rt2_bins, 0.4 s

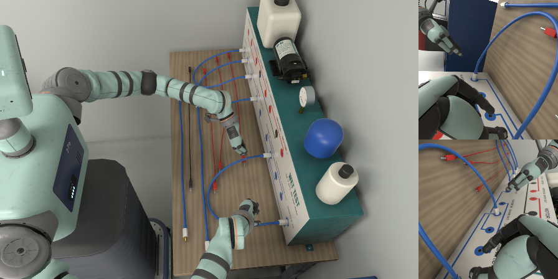R 582 -83 146, 59 -5 -81, 9 100 0, 14, tips 12 22 105, 13 59 105, 6 37 62. L 581 175 134, 54 2 -84, -4 100 0, 12, tips 13 -22 105, 13 -57 105, 6 -37 62. Base. Camera 408 -380 1011, 5 57 -82, 100 -8 0

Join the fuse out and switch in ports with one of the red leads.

0 128 126 128 129 128 128 212 128 128 128 128 128 128 128 128 128 128 126 128 129 128 128 217 128 128 128 128 128 128 128 128 128 124 152 128
